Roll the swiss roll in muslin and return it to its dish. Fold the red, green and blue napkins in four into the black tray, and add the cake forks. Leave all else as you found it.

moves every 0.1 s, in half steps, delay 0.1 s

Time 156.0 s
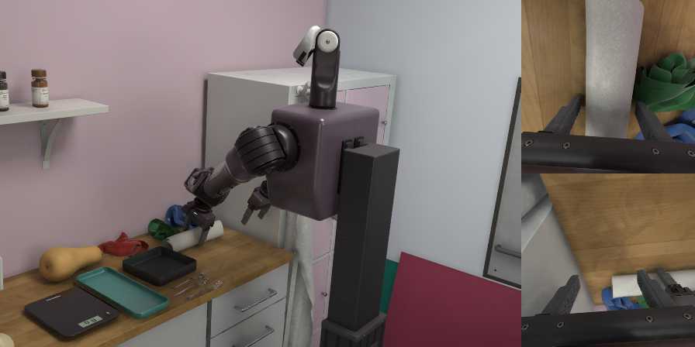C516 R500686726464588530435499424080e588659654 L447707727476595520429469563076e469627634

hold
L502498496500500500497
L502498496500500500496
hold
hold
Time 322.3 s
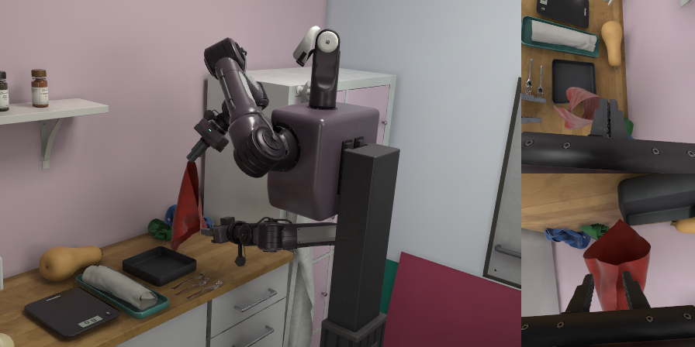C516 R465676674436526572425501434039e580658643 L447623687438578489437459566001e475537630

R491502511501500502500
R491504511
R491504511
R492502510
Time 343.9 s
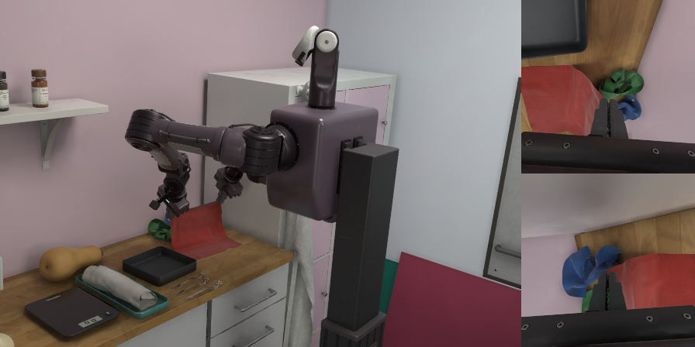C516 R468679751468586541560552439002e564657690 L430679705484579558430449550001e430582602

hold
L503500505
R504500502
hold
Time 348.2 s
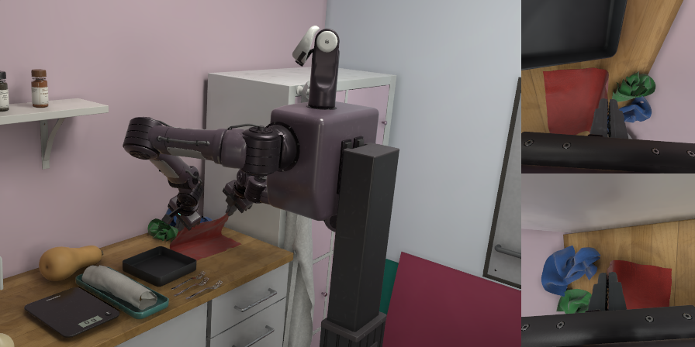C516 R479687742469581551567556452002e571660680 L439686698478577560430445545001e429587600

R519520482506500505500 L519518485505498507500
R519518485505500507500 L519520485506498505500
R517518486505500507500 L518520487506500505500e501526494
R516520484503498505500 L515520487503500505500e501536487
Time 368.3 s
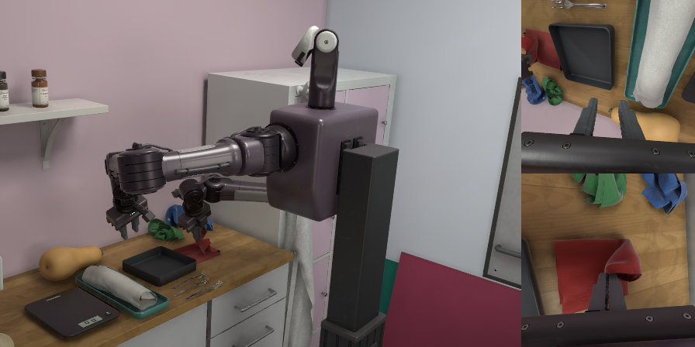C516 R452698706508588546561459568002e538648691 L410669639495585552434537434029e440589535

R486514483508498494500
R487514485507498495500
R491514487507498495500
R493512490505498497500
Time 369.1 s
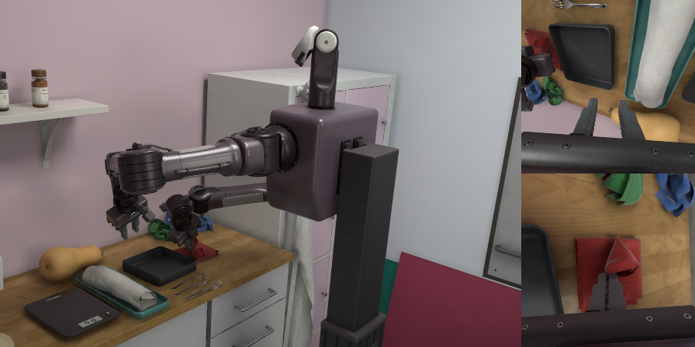C516 R448704701514583554556449565002e528642687 L410668639495585552434537434029e440589535

R497510495503500498500
R500506497
R503502498502498499500
hold
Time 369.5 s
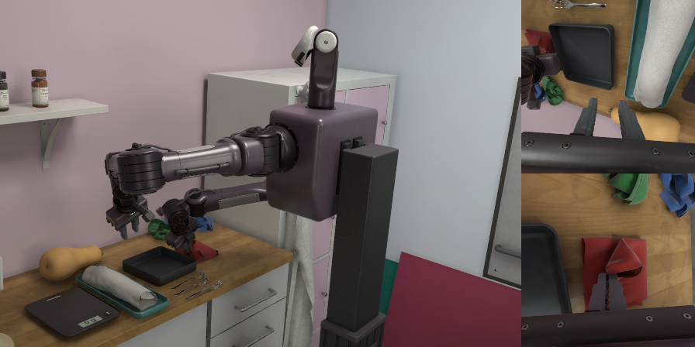C516 R446706700515582555555447564002e525640685 L410669639495585552434537434029e440589535

hold
R503498500
hold
R503498500500500500510
R503498500500500500506
hold
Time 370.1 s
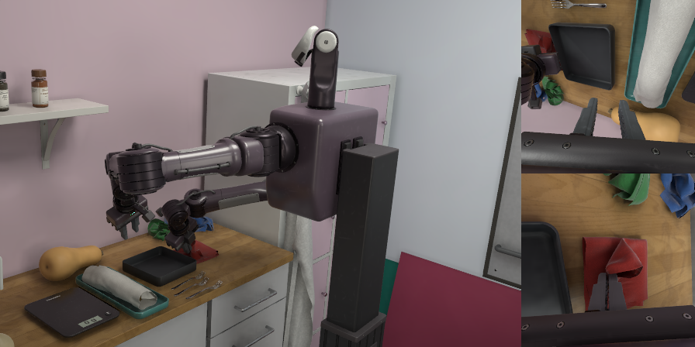C516 R446707700515582556554446565002e525640685 L410669639495585552434537434029e440589535

hold
hold
hold
R503496498500500500506
hold
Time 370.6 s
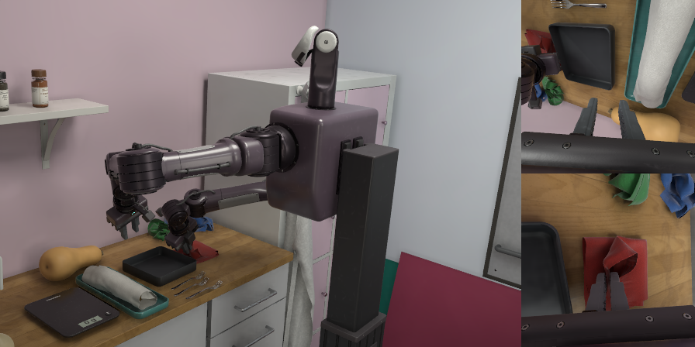C516 R446707700515582556554446565006e525640685 L410669639495585552434537434029e440589535

R502496499500500500512
R502494499
R500492497
R502492496
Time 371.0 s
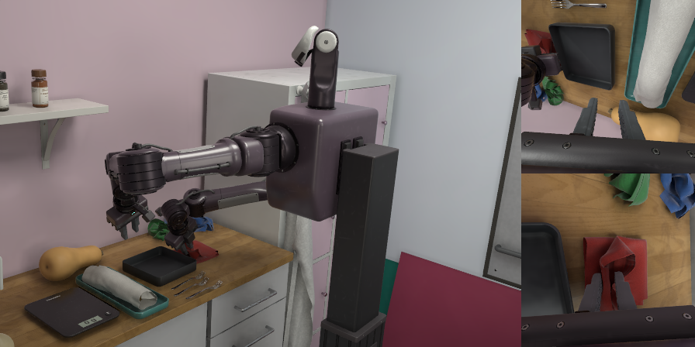C516 R446706700515582556554446564018e524640685 L410669639495585552434537434029e440589535

R502492496
R502490496
R500484497498500501500
R502480496495502503500
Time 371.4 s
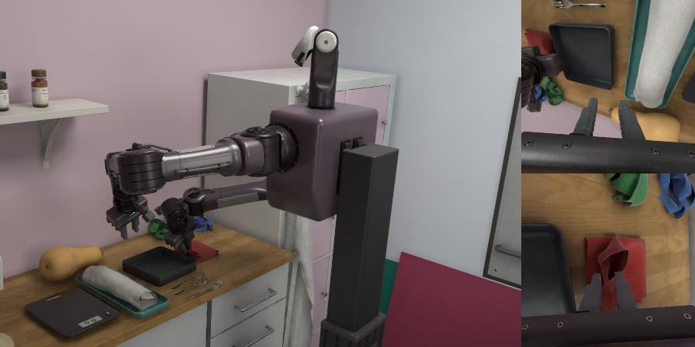C516 R445704699515582556554446565018e524640685 L410669639495585552434537434029e440589535

R504476495495502506500
R503472493495500506500
R503470493493500505500
R504470492493500505500
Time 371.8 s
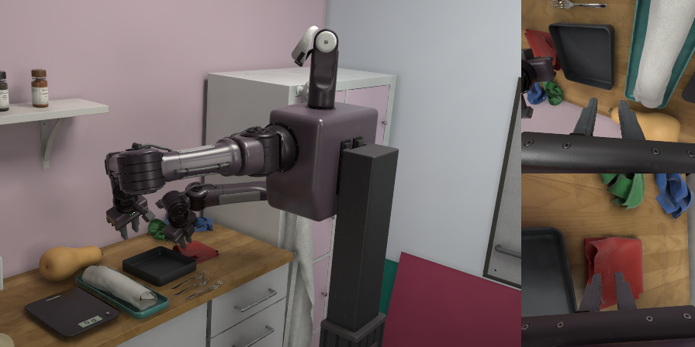C516 R445699697512585552556451567018e527642685 L410668639495585552434537434029e440589535

R503470493493502507500
R503472493492502506500
R504474492493500505500
R503476493493500505500
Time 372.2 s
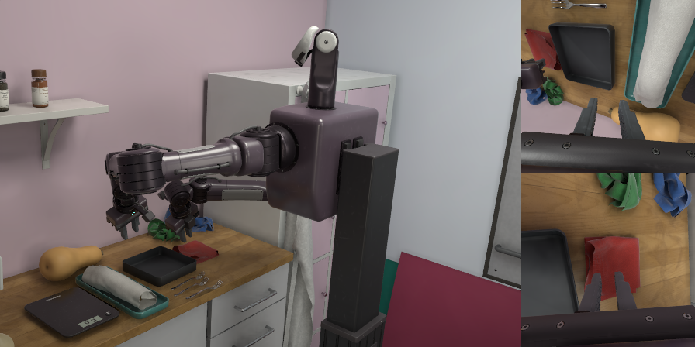C516 R445692696509588547559457569018e529644685 L410669639495585552434537434029e440589535

R504480495493500505500
R502484496
R504490499500500503500
hold
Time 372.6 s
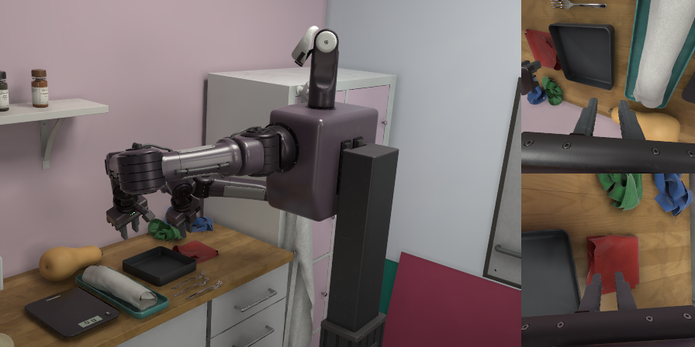C516 R445689695507590544560461570018e530645684 L410668639495585552434537434029e440589535

R503498500
hold
hold
R509500506497502502506
R514502512492502503511
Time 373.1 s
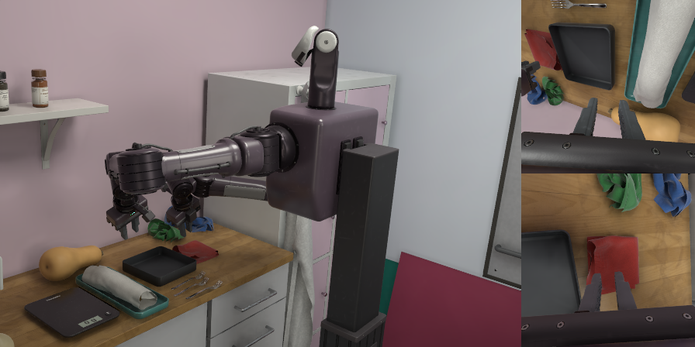C516 R445689695506590544560462570018e531645685 L410669639495585552434537434029e440589535

R520508522489500505500
R526512530486500508517
R531514537484502509500
R532516539482502510505
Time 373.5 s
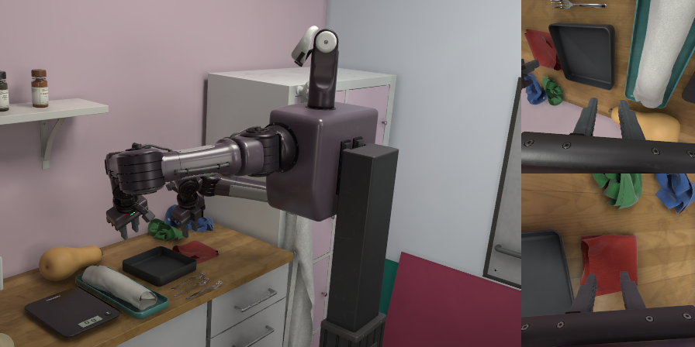C516 R449690699503593536562470572035e536649685 L410669639495585552434537434029e440589535

R532518539480502509500
R531518537480502509506
R526518530482502510500
R522518524486502508500
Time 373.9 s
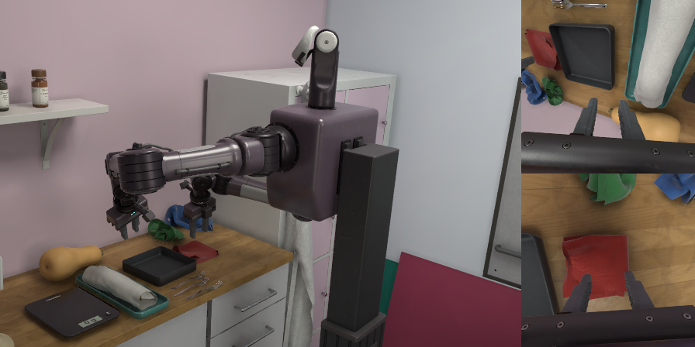C516 R455694708496597522565486575046e544654683 L410668639495585552434537434029e440589535

R514518517487502506500
R511520512487500506500
R510526508490500507500
R510526508490502507500
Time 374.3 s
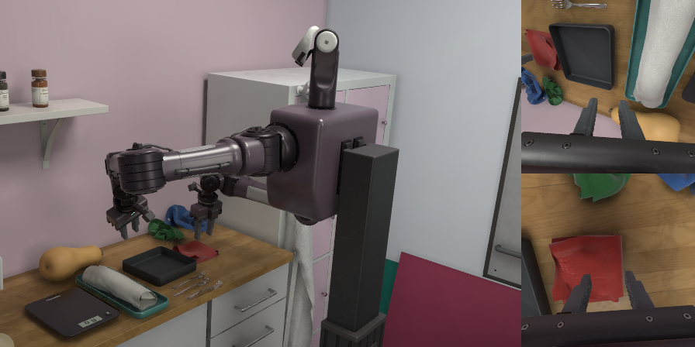C516 R458699712491599511566497575046e547656679 L410669639495585552434537434029e440589535

R510526508491500504500
R508526504491500504500
R505522504
R505518504497500502500e503502498
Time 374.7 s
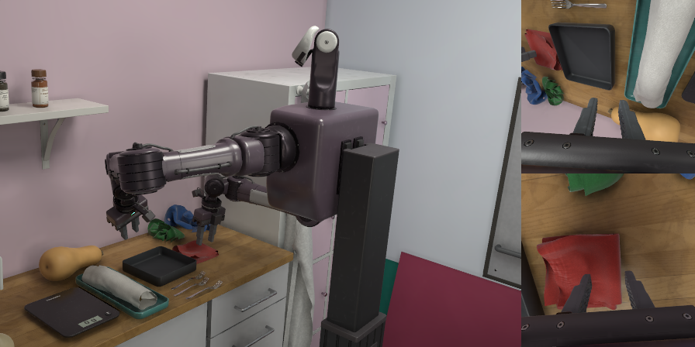C516 R459705713487599504566505575046e548656678 L410668639495585552434537434029e440589535

R504514502
R504512499
R504512499
R503510500
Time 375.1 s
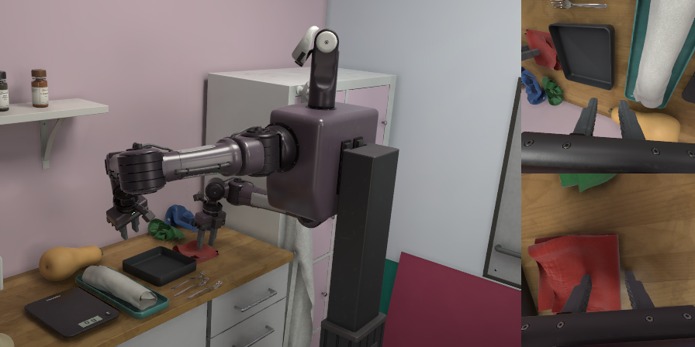C516 R460709714487599502566507575046e549657677 L410669639495585552434537434029e440589535

R503508500
R503506500
R502504499
R502502499
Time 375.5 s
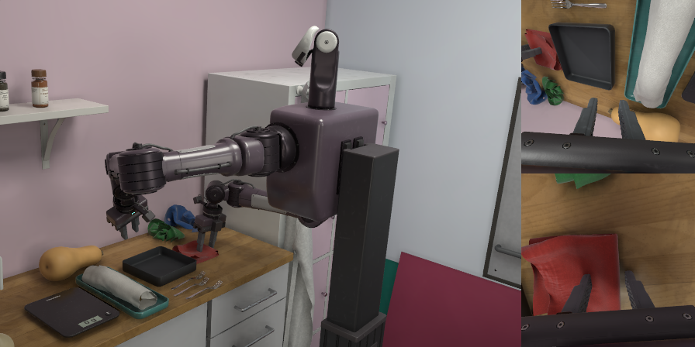C516 R460711714487599503566507575046e550657678 L410669639495585552434537434029e440589535

hold
hold
R502502499498500501496
hold
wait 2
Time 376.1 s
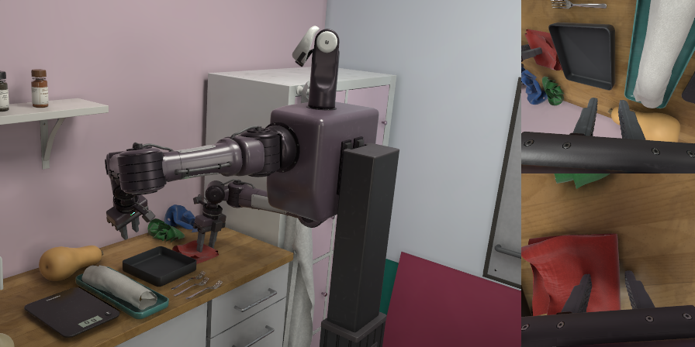C516 R460711714487599503566507574046e549657678 L410668639495585552434537434029e440589535

R502502499500500500496
R500502497500500500493
R499502496500500503496
R499502496500500503495
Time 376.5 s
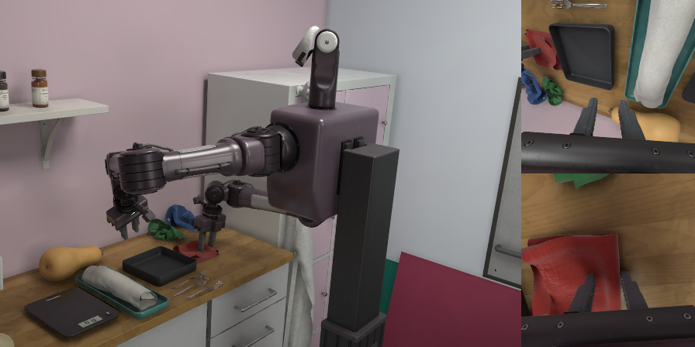C516 R460711714487599503566506574036e549657678 L410669639495585552434537434029e440589535

R498502494
R498502494498500501493
R498500494
R498500494498500501497
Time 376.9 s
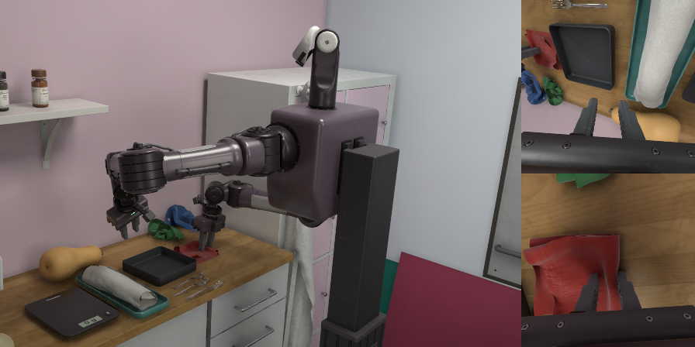C516 R459711714487599503567507574025e549657678 L410668639495585552434537434029e440589535

R498500494
R499500496500500500496
R498500497
R499500498500500500495
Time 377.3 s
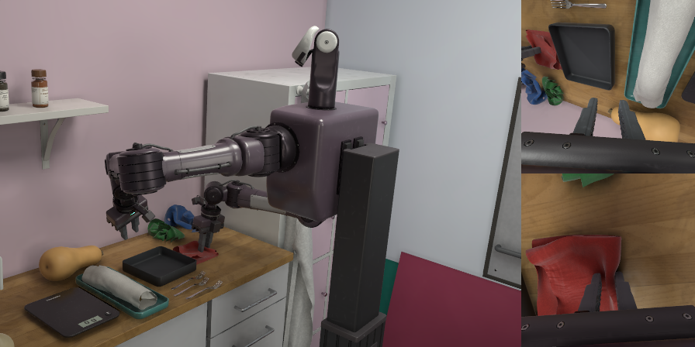C516 R458711712487599503566507574018e549657678 L410669639495585552434537434029e440589535

R500500497
R499500496498500501495
R499500496
R500500497500500500497
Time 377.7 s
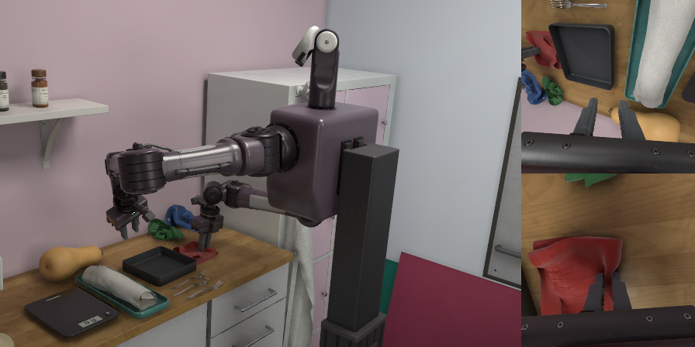C516 R458711712487599502566507574010e548656678 L410668639495585552434537434029e440589535

R500500497
R500500497500500500497
R500500497501500502504
hold
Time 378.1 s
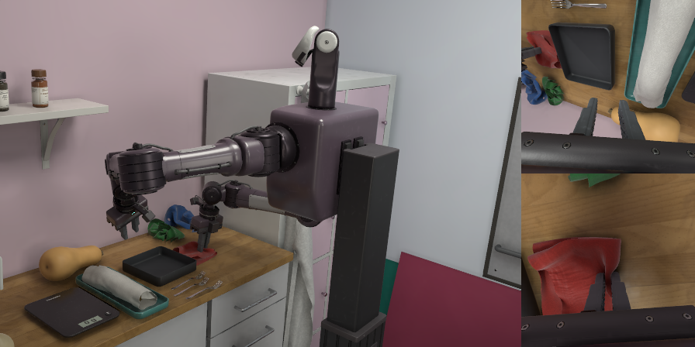C516 R457711711487599502567507574009e548656678 L410668639495585552434537434029e440589535

R502502499500500500500
hold
hold
hold
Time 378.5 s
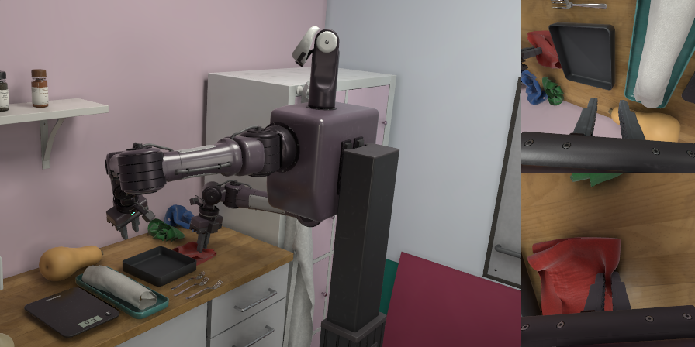C516 R457711711486599503567507574009e548656678 L410668639495585552434537434029e440589535

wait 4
Re493494515
Re491490526
Re489488530
Re487488531
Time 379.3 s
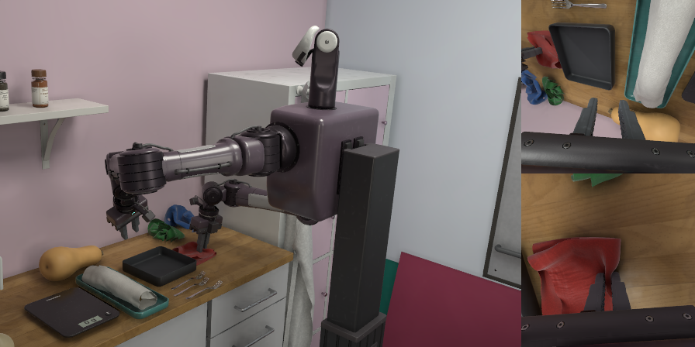C516 R457711711486599503566507574009e548655680 L410668639495585552434537434029e440589535

R503500500e486486532
Re488484535
Re488482538
Re487480541
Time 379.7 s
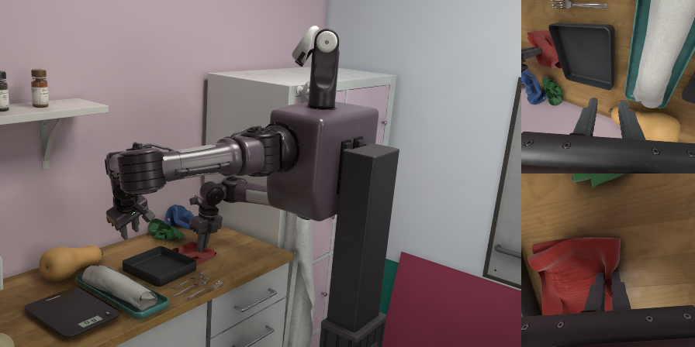C516 R457711711486599503566507574009e546653687 L410668639495585552434537434029e440589535

Re488476545
Re489474547
R503500500e491472546
Re491470546
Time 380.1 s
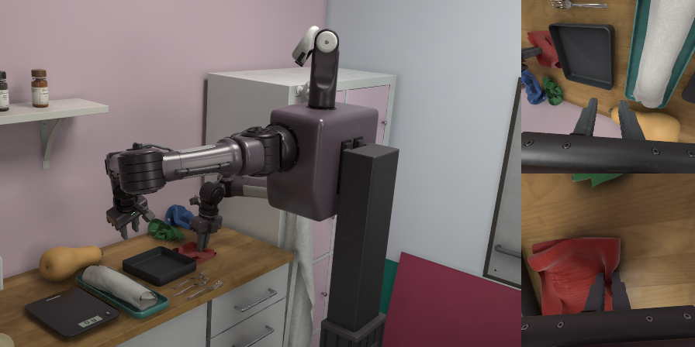C516 R457711711486599503566507574009e544647698 L410668639495585552434537434029e440589535

Re491468546
Re491466543
Re490464541
Re489462540
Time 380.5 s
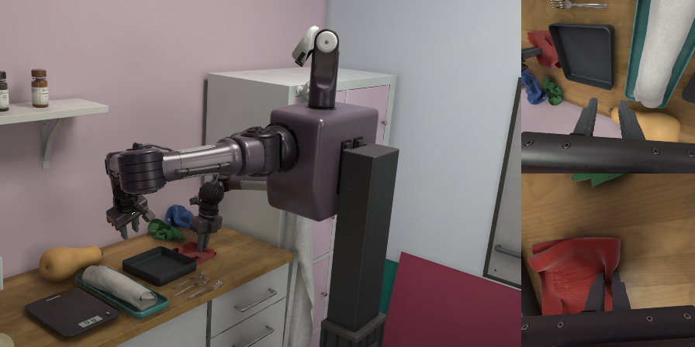C516 R457711711486599503567507574009e543642705 L410668639495585552434537434029e440589535

Re488462535
Re487460531
Re485458530
Re483458529
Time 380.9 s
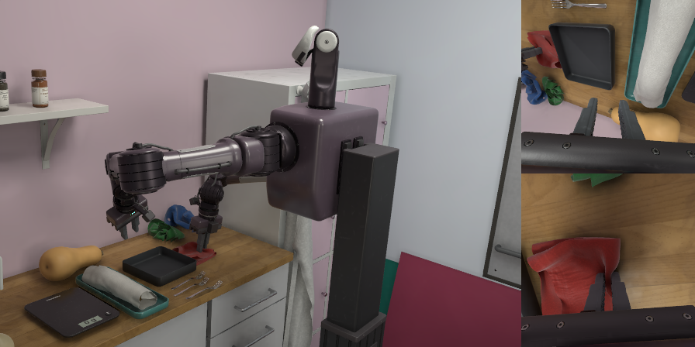C516 R457711711486599503567507574009e541634713 L410668639495585552434537434029e440589535

Re483458524
Re482456520
Re480456517
Re482462513
